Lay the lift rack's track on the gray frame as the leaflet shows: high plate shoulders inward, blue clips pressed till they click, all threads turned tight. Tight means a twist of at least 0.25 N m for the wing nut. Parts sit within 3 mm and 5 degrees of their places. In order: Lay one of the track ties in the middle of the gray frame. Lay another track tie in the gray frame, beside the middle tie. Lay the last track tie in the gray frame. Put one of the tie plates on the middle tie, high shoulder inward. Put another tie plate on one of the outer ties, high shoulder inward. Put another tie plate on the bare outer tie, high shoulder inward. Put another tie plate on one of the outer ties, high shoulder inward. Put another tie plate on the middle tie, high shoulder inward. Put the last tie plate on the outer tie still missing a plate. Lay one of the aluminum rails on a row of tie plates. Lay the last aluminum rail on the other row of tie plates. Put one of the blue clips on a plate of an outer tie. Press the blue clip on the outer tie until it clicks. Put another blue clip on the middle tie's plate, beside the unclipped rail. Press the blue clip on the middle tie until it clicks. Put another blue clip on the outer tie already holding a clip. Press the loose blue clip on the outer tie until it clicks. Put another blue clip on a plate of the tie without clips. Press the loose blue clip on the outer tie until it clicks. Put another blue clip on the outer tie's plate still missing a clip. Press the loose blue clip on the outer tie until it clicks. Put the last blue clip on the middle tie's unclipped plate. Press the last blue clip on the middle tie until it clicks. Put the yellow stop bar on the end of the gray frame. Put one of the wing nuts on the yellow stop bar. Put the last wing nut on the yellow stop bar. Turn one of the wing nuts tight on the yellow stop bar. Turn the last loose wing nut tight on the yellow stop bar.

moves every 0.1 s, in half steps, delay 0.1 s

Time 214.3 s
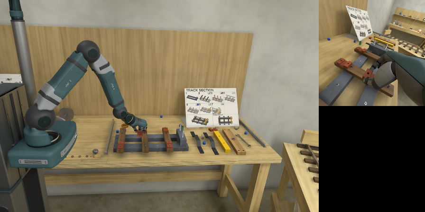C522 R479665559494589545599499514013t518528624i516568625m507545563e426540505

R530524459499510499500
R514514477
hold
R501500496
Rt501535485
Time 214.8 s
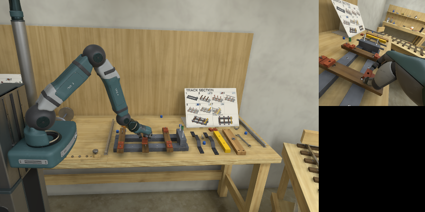C522 R486670550498589545600499507013t518528624i516568625m507545563e431543503

hold
hold
R500502500497496497500
R500504500494492494500
R500506500492490494500
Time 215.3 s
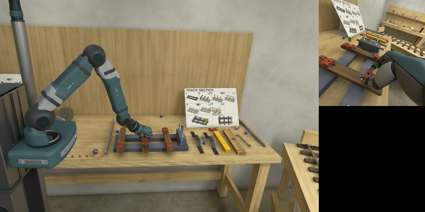C522 R486670550498590544600498508013t516528624i516568625m507545563e432543503

R500504500493492496500
R500502500
hold
hold
R500500500503504503500
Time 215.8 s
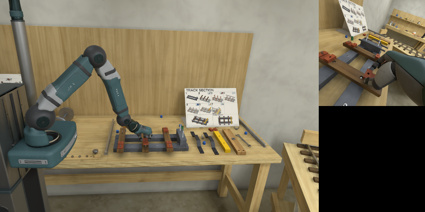C522 R486671550498592540599496514013t516528624i516568625m507545563e432544503

R500502500507508504500
R501502499506508503500
R500502497
R500506500
R500510500
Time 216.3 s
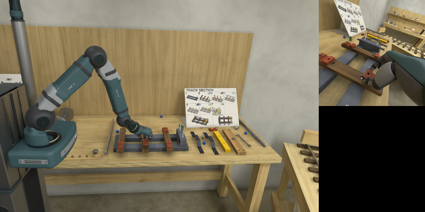C522 R486672550498590543600498509013t516528624i516568625m507545563e433544503

R500512500500500500500
R500512500
R500512500
R500514500
R501514499
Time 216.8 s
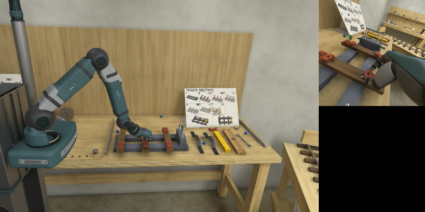C522 R486675550498590543600498509013t516528624i516568625m507545563e434547505

R500512497
R499508499
hold
hold
hold
Rt502518494i502481494
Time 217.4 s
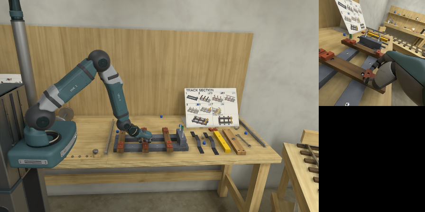C522 R486677550498590543600497509013t516528624i516568625m507545563e436549506

Rt499500500i500499500
Rt500498500i500502500
Rt500496500i501504500
Rt500490500i500508500m500499503
Rt499490500i499509500m500500506
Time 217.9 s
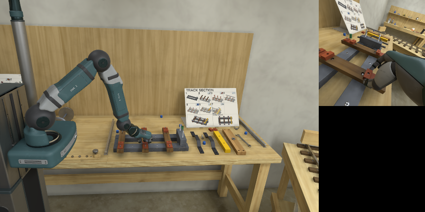C522 R486678550498590543600498509019t516525624i516572625m507545563e436549506

Rt499494500i499503500m500498507
Ri499499500m500500506
Rt500501500m500500505
hold
Rm500500502
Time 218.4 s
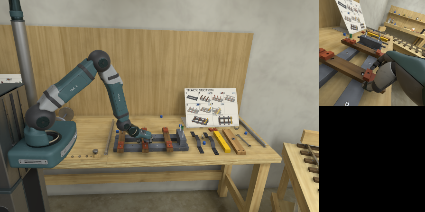C522 R486678550498590543600498509027t515517624i515576625m507543572e436549506

hold
R500492500
R499480504499498499500
R497476514496492499500t500499500i500501500
R493482527492484494500
R490488541489476491500
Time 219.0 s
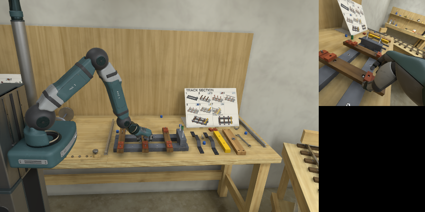C522 R486674552498591541599497513027t515517624i515576625m507543574e434547505

R486490548486472489500
R483490554486470486500
R480490554486468486500
R479492555486468486500
R479492555487470487500
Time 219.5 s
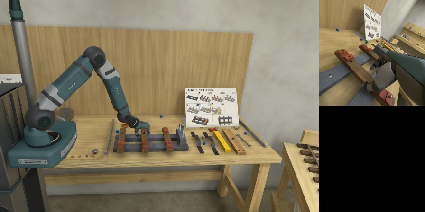C522 R482672564499596529591489540028t515517624i515577625m507543574e430546509

R476492555487470487500
R474490554486468486500
R473490555487468484500
R472492554489470486500
R470492552489470486500
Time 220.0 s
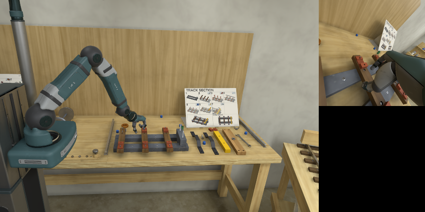C522 R476670577505598517574484565028t515517624i515577625m507543574e425546514

R469492554489468483500
R467490552489468483500
R466492551490470484500
R464492552490470484500
R463492551489468483500
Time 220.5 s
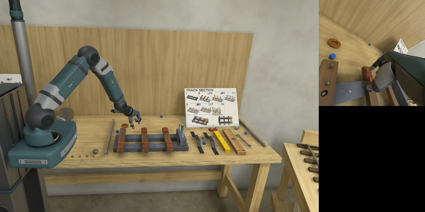C522 R468668591516598510551483584028t515517624i515577625m507543574e420547520

R463490551490470482500
R462492549492470483500
R460492548492470483500
R462492544492472483500
R466494537493476487500
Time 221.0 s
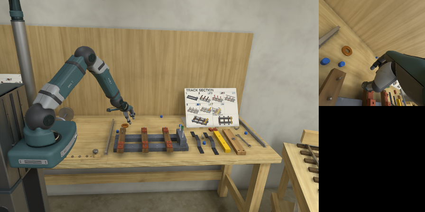C522 R459665603530595508523485596028t515517624i515577625m507543574e415548524

R472496528496482490500
R482498518497488494500
R490498510
R496498501500498500500
hold
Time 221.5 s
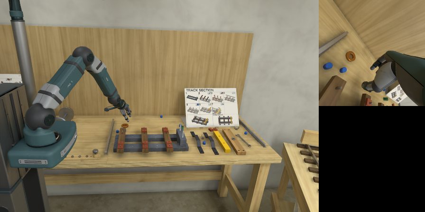C522 R454665609535593508510488599028t515517624i515577625m507543574e412549527

R500500500
B501500500
R500500500500500500500 B506500500
B513500500
B521500500
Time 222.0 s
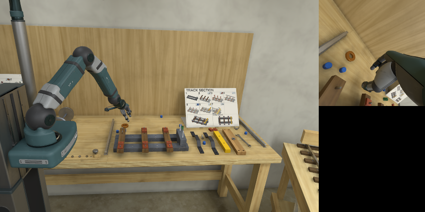C522 R455664609535593508510488599028t515517624i515577625m507543574e412549527

B527500500
B533500501
B539500501
B546500501
B552500500
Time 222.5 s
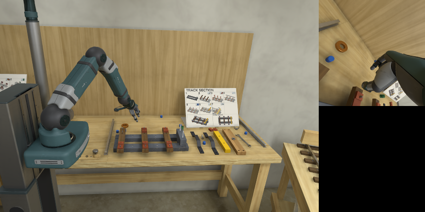C522 R472664609535593508510488599028t515517624i515577625m507543574e427549527

B557500500
B560500500
B564500501
B568500501
B571500501
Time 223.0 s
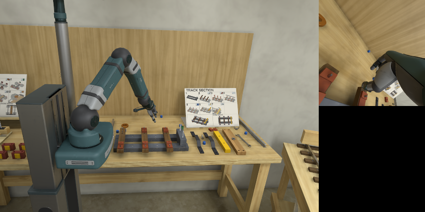C522 R503665610535593508510488599028t515517624i515577625m507543574e457549528

B573500501
B574500501
B575500501
B575500501
B575500501
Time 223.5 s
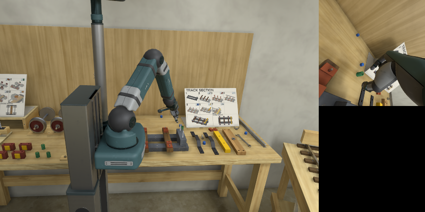C522 R542665611535593508509488599028t515517624i515577625m507543574e496549529

B573500501
B571500500
B569500500
B566500501
B562500501
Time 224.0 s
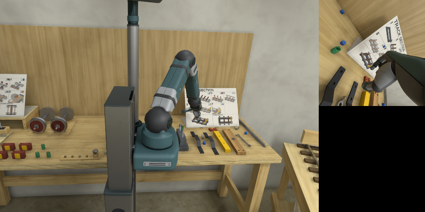C522 R579665612535593508509488599028t515517624i515577625m507543574e534549530

B558500501
B553500500
B548500501
B542500500
B536500500
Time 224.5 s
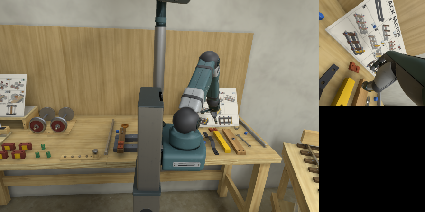C522 R607665613535593508509488599028t515517624i515577625m507543574e563549531

B529500500
B522500501
B516500500
B509500500
hold
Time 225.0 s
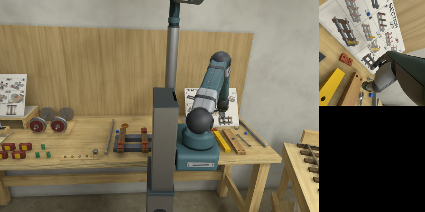C522 R620665613535593508509488599028t515517624i515577625m507543574e577549531

hold
hold
hold
hold
hold
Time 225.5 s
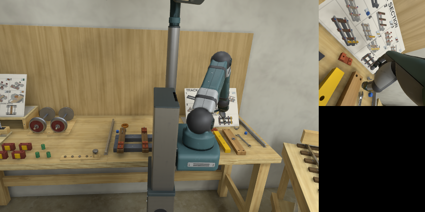C522 R620665613535593508509488599028t515517624i515577625m507543574e578549531

hold
R491508508499494496500
R480518520496486490500
R470528530494478486500
R465534535494474483500
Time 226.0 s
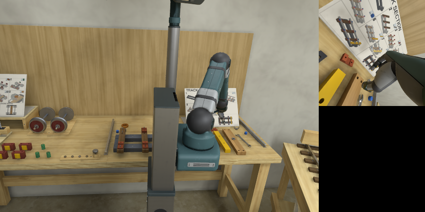C522 R618667616539592509502489599028t515517624i515577625m507543574e578550533

R462536535494472480500
R459536535494472480500
R460534534493472482500
R463532531494476483500
R472530523496482487500
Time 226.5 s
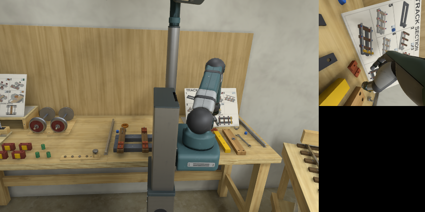C522 R609676625551585515476497597028t515517624i515577625m507543574e574558540

R479526515499488490500
R489516508
R494504503501498499500
R497500500500500500500
hold
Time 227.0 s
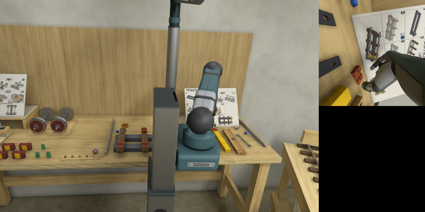C522 R605680628554582519468500595028t515517624i515577625m507543574e573563544

R499502499
R494512497
R490522496500498500500
R487528496
R490528496500498500500
R494530497
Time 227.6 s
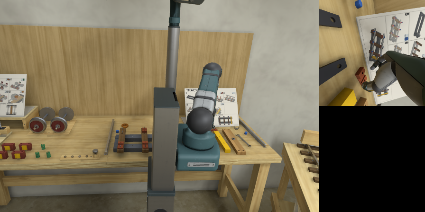C522 R603684628554582519467500594028t515517624i515577625m507543574e572566545

R497530497
R499518499
R500506500
hold
Rt500505500i500495500
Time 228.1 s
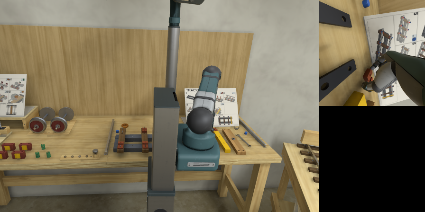C522 R603690627554582519467500594028t515517624i515577625m507543574e573570547

hold
Ri500495500
Rt500503500i500495500
Rt500503500
Rt500503500i500495500
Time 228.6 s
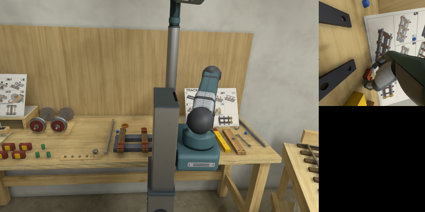C522 R603690627554582519467500594019t515522624i515570625m507543574e573570547

Rt500503500i500495500
Rt500504500i501500500
Rt500506499i501493498
Rt501521494i503479493m500500498
Rt503533488i505466486m500500497
Rt504536485i506465484m500500497
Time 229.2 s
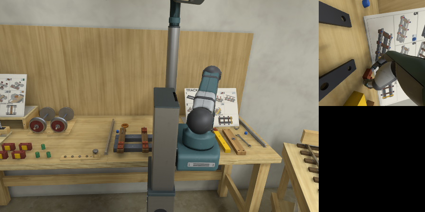C522 R603690627554582519467500594014t515526624i515567625m507543573e573570547

Rt504536485i506465484m500500497
Rt504537485m500500497
R500498500m500500497
R499486499m500500497
R500472494
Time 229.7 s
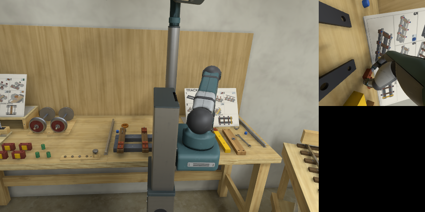C522 R603690627554582519467500594014t515526624i515566625m507544568e573570547

R497460477m500500497
R495452458501500499500
R490442439500500497500
R489436426500500497500m500501498
R488436425500500497500
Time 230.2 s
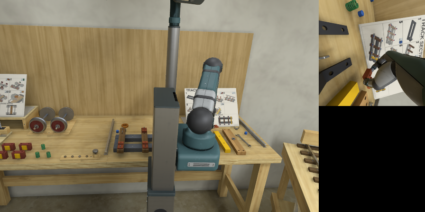C522 R601678618555581519467500594014t515526624i515566625m507544564e571558541

R490442431500500497500
R492452443500500497500
R495464458
R499480476
hold
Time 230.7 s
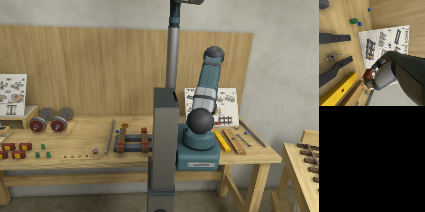C522 R598665603557580520467500594014t515526624i515566625m507545563e568543529

hold
hold
hold
B501500504
B502500511
B503500520
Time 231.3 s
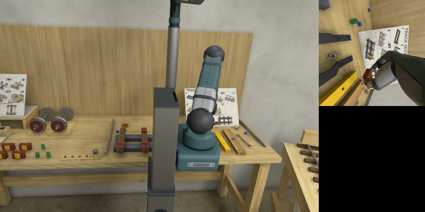C522 R598665603557580520467500594014t515526624i515566625m507545563e568542529

B504500527
R497500500 B506500535
B507500542
B509500549
R500498500 B510500556
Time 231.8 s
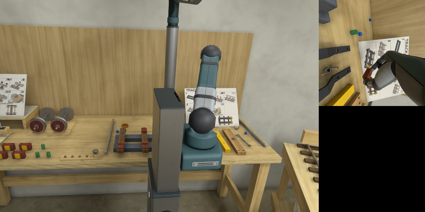C522 R586665609554580526457500590014t515526624i515566625m507545563e564542532

B511501562
B511501567
B512501571
R499500499 B513501575
B513501580
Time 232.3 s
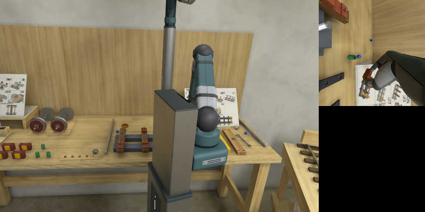C522 R559665619547580537437500578014t515526624i515566625m507545563e555542538

B514501583
R499498499 B514501585
B515501585
R500498500 B515501586
B515501586
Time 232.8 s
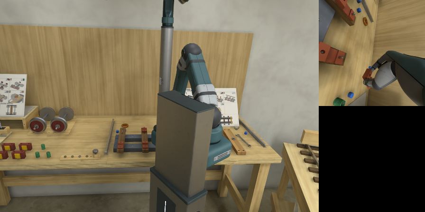C522 R521665621533580550417500556014t515526624i515566625m507545563e542542543

B514501586
B514501584
B514501582
B514501579
B513501575
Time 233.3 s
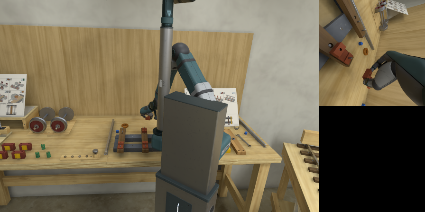C522 R484665611517580557404500528014t515526624i515566625m507545563e527542544

B512501569
B511501564
B510501558
B509501552
R501500501 B508501546
